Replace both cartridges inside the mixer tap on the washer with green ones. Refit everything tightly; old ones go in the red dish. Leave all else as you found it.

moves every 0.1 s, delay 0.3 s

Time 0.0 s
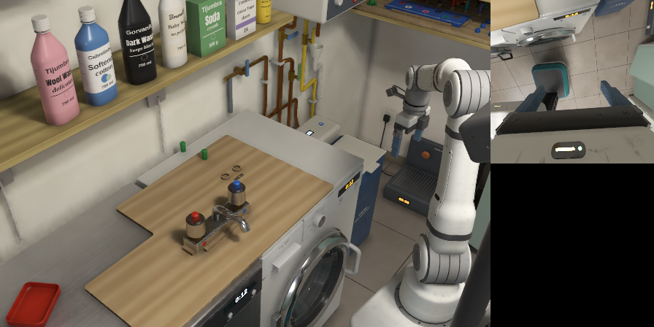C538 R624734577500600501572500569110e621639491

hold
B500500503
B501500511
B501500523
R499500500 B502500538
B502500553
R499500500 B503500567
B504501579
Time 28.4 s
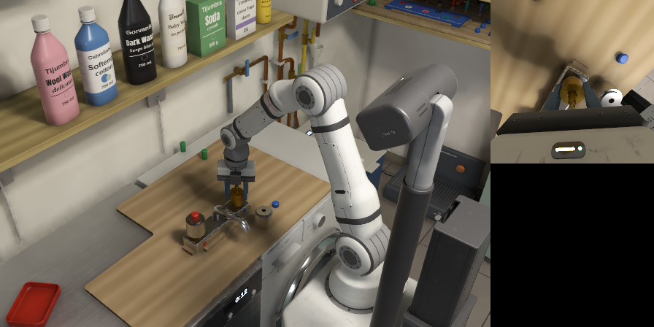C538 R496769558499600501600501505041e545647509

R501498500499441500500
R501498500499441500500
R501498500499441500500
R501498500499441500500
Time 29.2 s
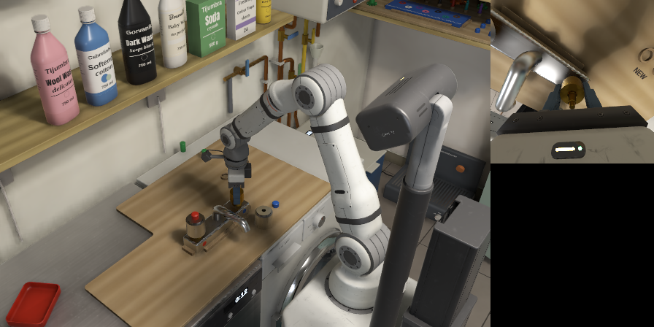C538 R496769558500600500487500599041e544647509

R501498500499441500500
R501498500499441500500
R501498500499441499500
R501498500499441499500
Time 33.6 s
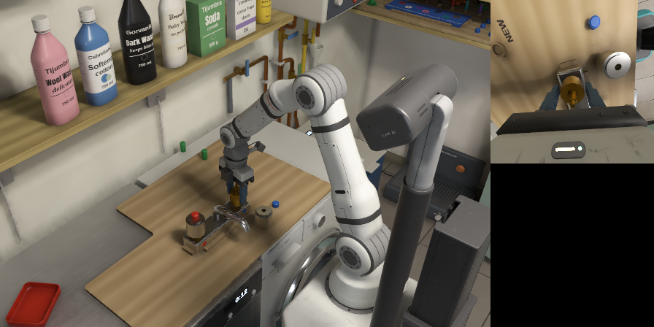C538 R496768558500600500564500424047e545647509

R500500500500477500490
R500499500500456500490
R500499500499443501500
R500499500499441500500
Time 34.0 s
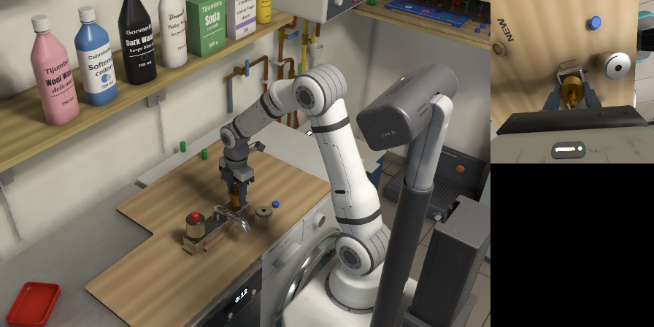C538 R496768558500600500568500426041e545647509

R500499500499441500500
R500499500499441500500
R500499500499441500500
R500499500499441500500
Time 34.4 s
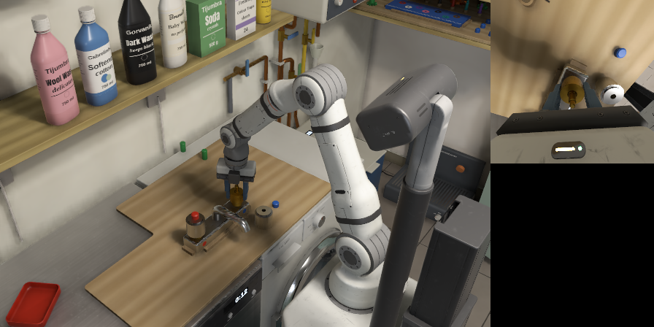C538 R496768558500600500600500494041e545647509

R500499500499441500500
R501499500499441500500
R501499500499441500500
R501499500499441500500
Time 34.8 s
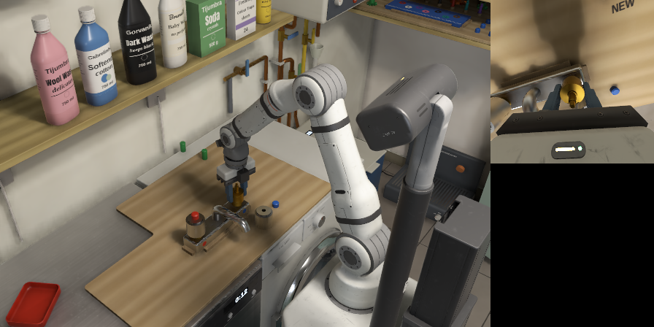C538 R496768558500600500572500569041e545647509

R501499500499441500500
R501499500499441500500
R501499500498441500500
R501499500498441499500
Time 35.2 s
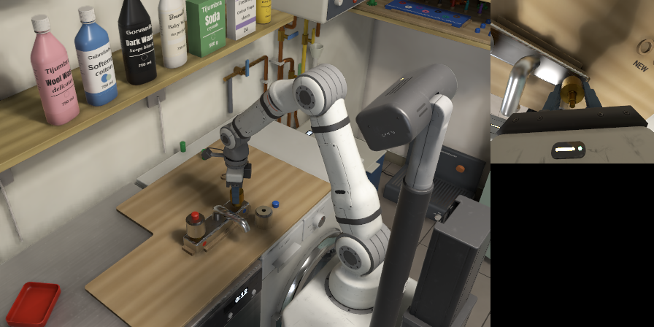C538 R496768558500600501498499600041e545647509

R501499500499441499500
R501500500499441499500
R501500500499441499500
R501500500499441499500
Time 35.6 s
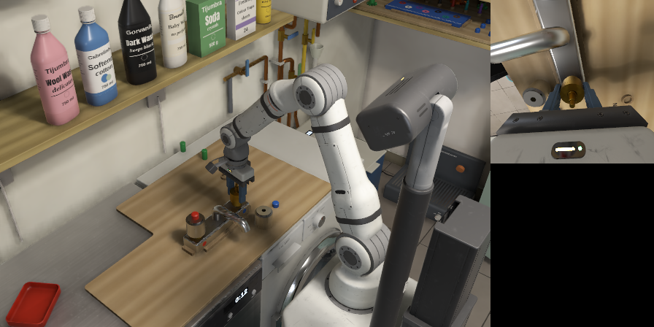C538 R496768557500600501425499567041e545647509

R501500500499441499500
R500500500499445499500
R500500500499464499500
R500500500500485499500
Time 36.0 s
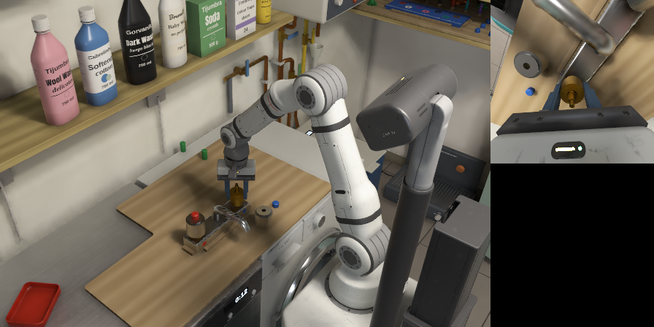C538 R496768557499600501400499491041e545647509

R500500500500497499500
hold
hold
R500500500500500499510
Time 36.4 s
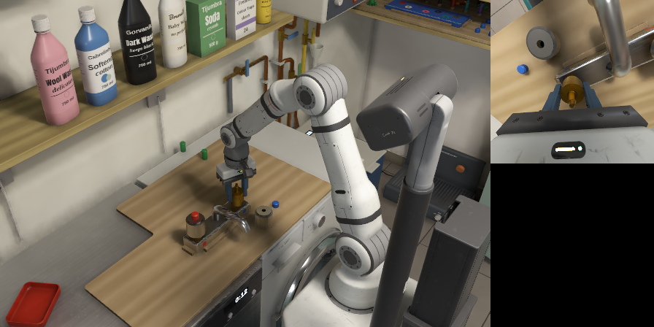C538 R496768557500600500413500450041e545647509

R500500500500500499509
hold
hold
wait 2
R501499500500512500500
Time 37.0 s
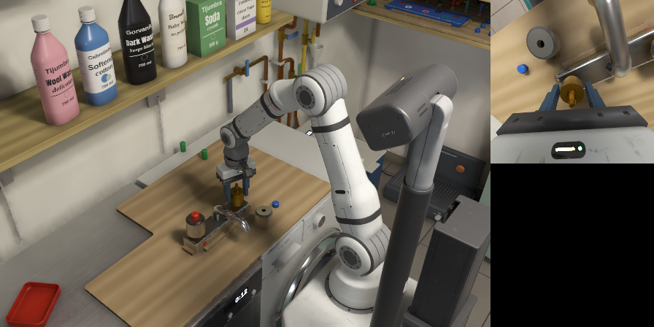C538 R496768557500600500413500450050e545647509

R500499500500534500500
R500500500500552500500
R500500500500558500500
R500500500501559500500
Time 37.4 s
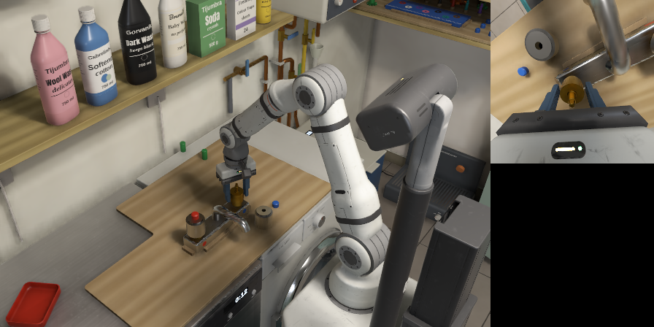C538 R496768557500600500408500460050e545647509

R500499500501559499500
R500500500500559499500
R500500500500559500500
R501500500500559500500
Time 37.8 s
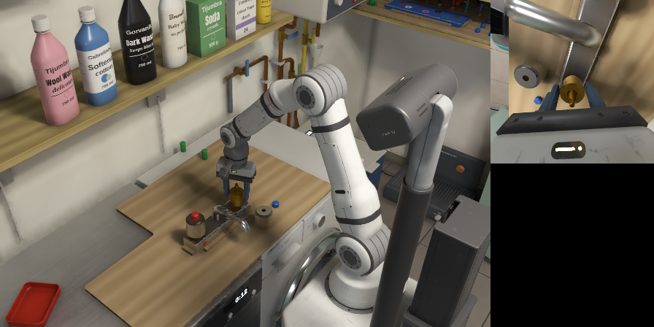C538 R496768558500600500408500538050e545647509

R501499500501559500500
R500500500500559500500
R500500500500559500500
R500500500500559499500
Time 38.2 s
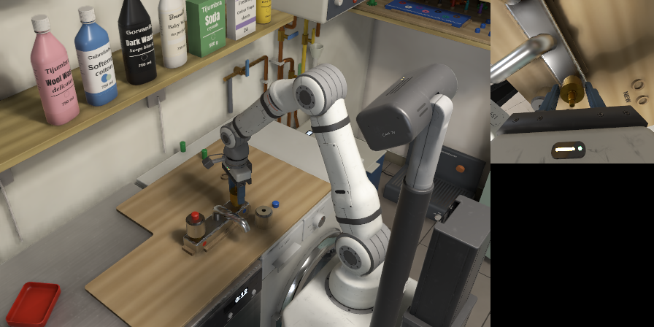C538 R496768557500600500465500594050e545647509

R500500500500559499500
R499500500500559500500
R500500500501559500500
R500499500501559500500
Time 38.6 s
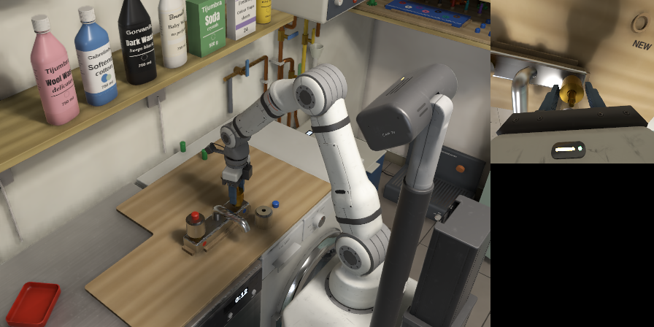C538 R496768558500600500545500589050e545647509

R500499499500559500500
R500500500500559500500
R501500500500559499500
R500500500500559499500
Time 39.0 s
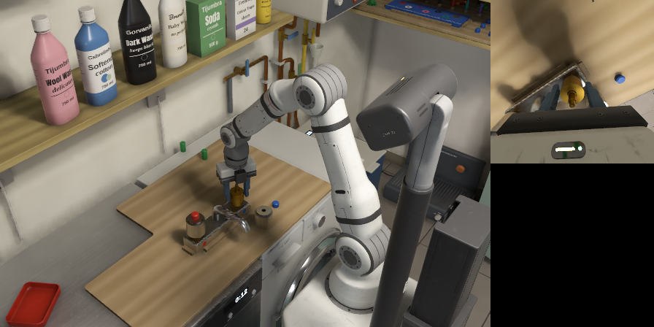C538 R496768558500600500596500527050e545647509

R500500500501559500500
R500500500501546500500
R500500500500524500500
R500500500500507500500
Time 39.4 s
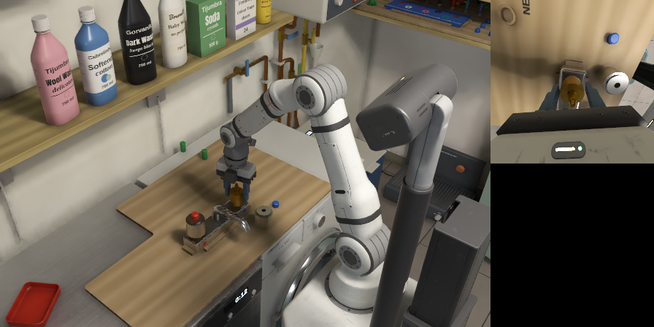C538 R496768558500600500585500448050e545647509

hold
R500499500500500500460
R500499500500500500460
R500500500500500500460
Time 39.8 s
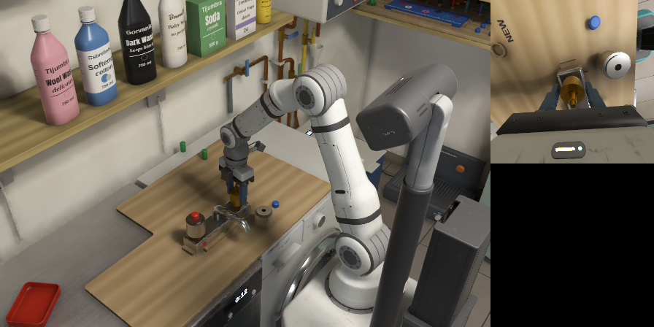C538 R496768558500600500565500424050e545647509

R500500500500500500460
R500500500500500500490
R500500500500500500490
R500500500500487500490
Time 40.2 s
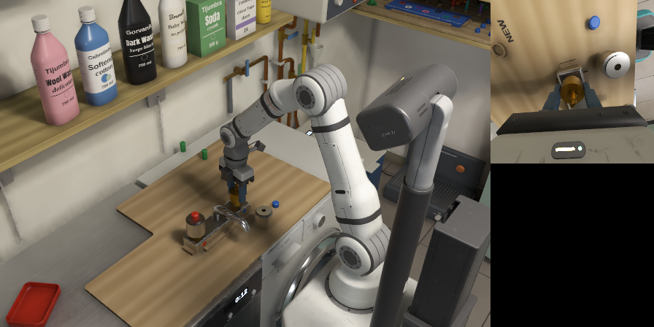C538 R496768558500600500564500424041e545647509

R500500500500466501500
R500500500500448501500
R500500500500442501500
R500500500499441501500
R500500500499441500500
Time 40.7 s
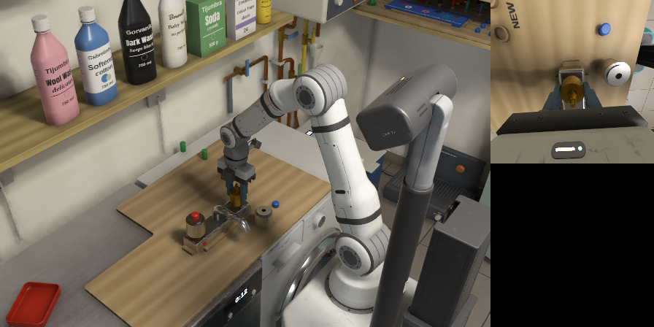C538 R496768558500600500584500446041e545647509

R500500500499441500500
R500500500499441501500
R500500500499441500500
R500500500499441500500
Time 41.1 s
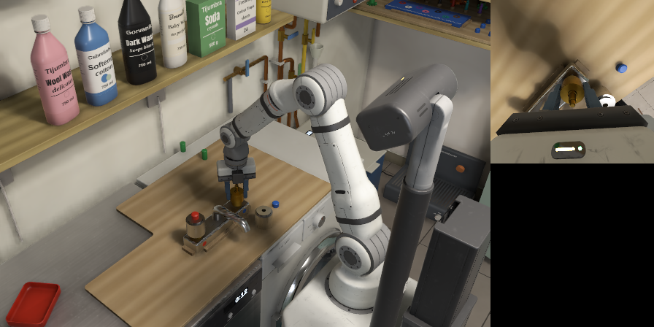C538 R496768558500600500597500525041e545647509

R501500500499441500500
R501500500499441500500
R501500500498441500500
R501500500498441500500
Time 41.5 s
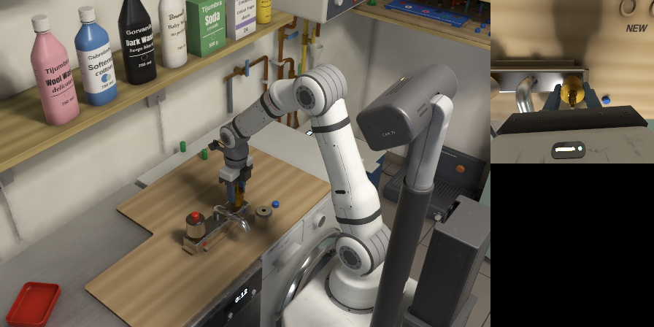C538 R496768558500600501548499588041e545647508

R501500500498441500500
R501500500498441500500
R501500500498441499500
R501500500499441499500
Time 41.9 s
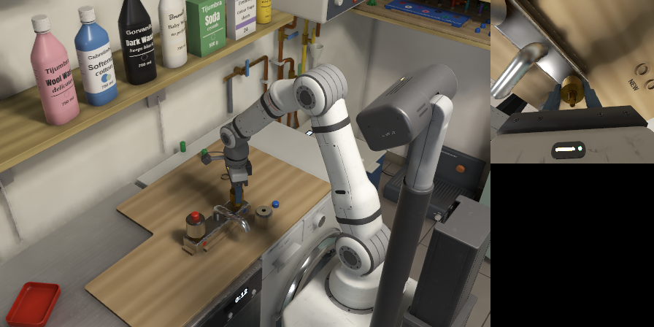C538 R496768558500600501468499595041e545647508

R501500500499441499500
R501500500499441499500
R501500500499441499500
R500500500499441499500
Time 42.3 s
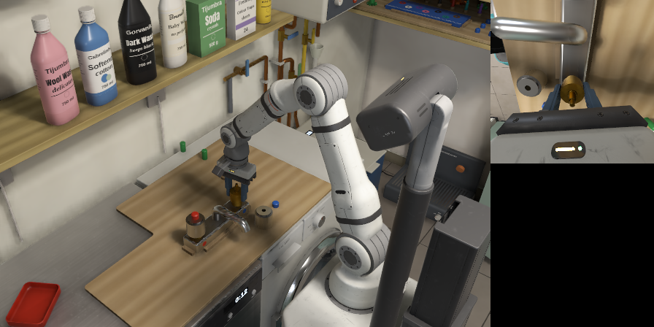C538 R496768557499600501409499541041e545647508

R500500500499453499500
R500500500500475499500
hold
hold
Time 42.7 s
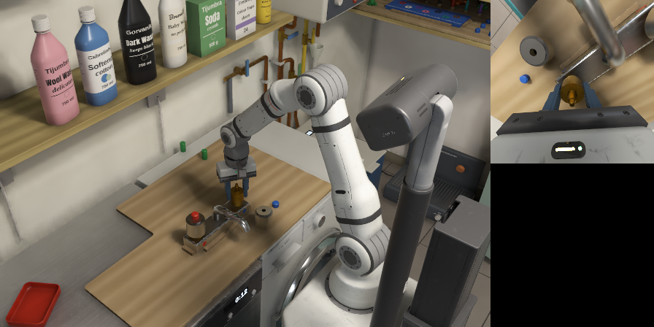C538 R496767557500600500408500462041e545647508

R500500500500500499510
R500500500500500499509
hold
hold
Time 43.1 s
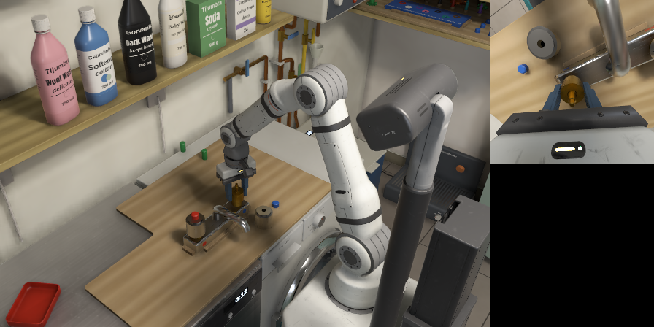C538 R496767557500600500413500450041e545647508

R501500500500504500500
R501500500500523500500
R500500500500544500500
R500499500500556500500
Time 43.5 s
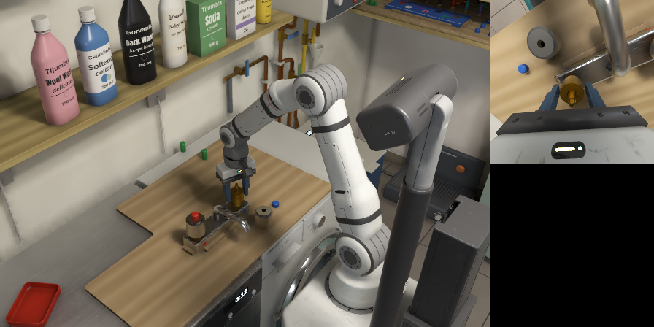C538 R496768557500600500413500450050e545647509

R500500500501559500500
R500500500501559499500
R500500500500559499500
R500500500500559500500
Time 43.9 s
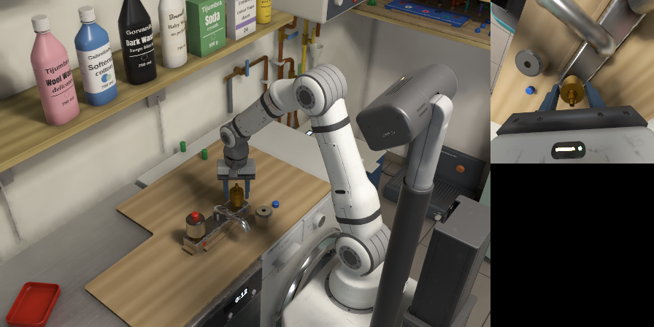C538 R496767558500600500400500508050e545647509

R500500500500559500500
R500499500501559500500
R500499500500559500500
R500500500500559500500
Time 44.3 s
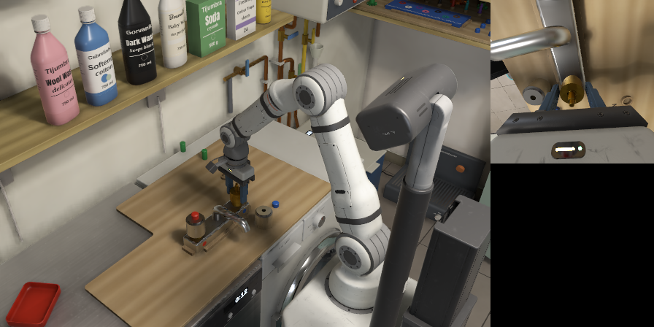C538 R496768558500600500439500579050e545647509

R500500500500559499500
R500500500500559499500
R500500500501559500500
R501500500501559500500
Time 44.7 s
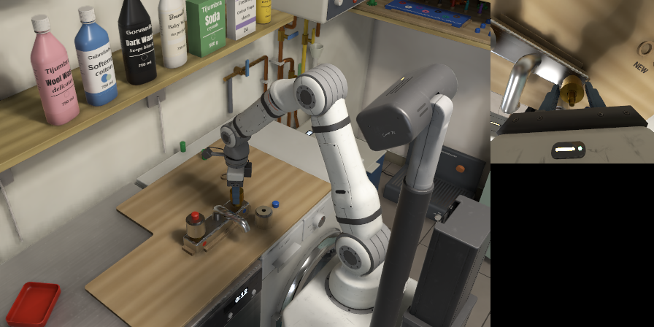C538 R496768558500600500516500599050e545647509

R500500499500558500500
R500500500500559500500
R500500500500559500500
R500499500500559500500
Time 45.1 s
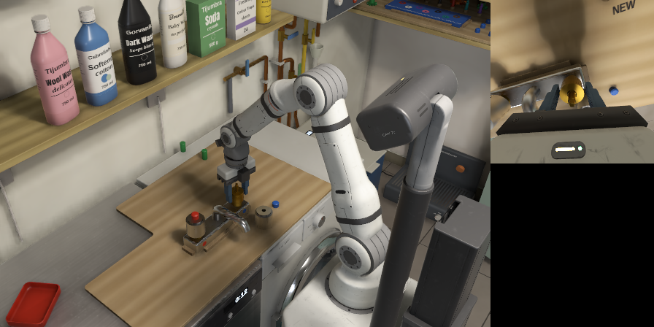C538 R496768558500600500583500555050e545647509

R500499500500559500500
R500500500501559499500
R500500500501555499500
R500500500500536500500
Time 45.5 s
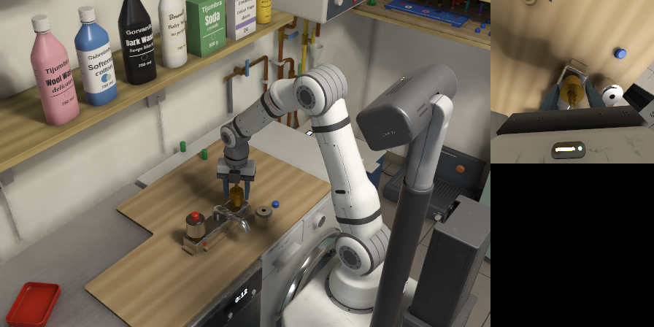C538 R496767558499600500597501476050e545647509

hold
hold
R500500499500500500460
R500500499500500500460
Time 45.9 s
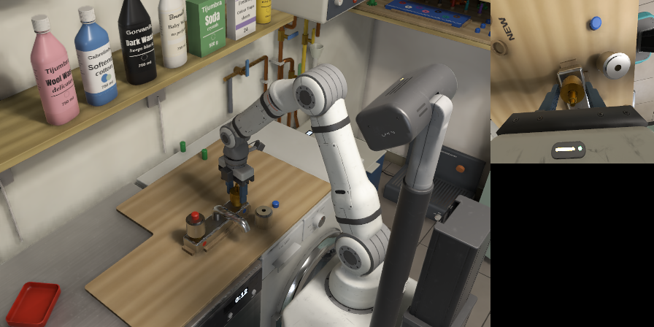C538 R496768558500600500565500424050e545647509

R500500500500500500460
R500500500500500500460
R500500500500500500490
R500500500500500500490
